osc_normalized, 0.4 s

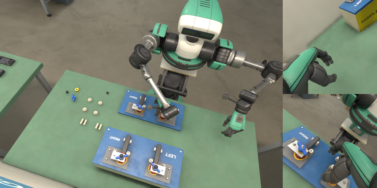R 468 -91 95, 1 -17 -99, -98 -18 2, 69, tips 15 7 124, 23 91 125, 6 91 126, -10 40 66, -21 39 59. L 500 303 153, 1 -1 -100, -100 0 -1, 32, tips 15 -23 124, 24 -70 126, 6 -70 126, -10 -40 66, -21 -39 60. Base. Camera 947 -126 990, -52 -8 -85, -27 96 8

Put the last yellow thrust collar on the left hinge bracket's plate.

[-0.022, -0.683, 0.012, 0.050, 0.009, 0.418, -0.25, 0.000, 0.014, 0.001, 0.000, -0.007, 0.004, 0.000, -0.016, 0.000, -0.006, 0.000, -0.001, 0.000, 0.000, 0.000, 0.000, 0.000, 0.000, 0.000, 0.000, 0.000, 0.34, 0.000, 0.000, 0.000, 0.000, 0.000, 0.000, 0.000, 0.000, 0.000, 0.000, 0.000, 0.000, 0.000, 0.000, 0.000, 0.000, 0.000, 0.000]
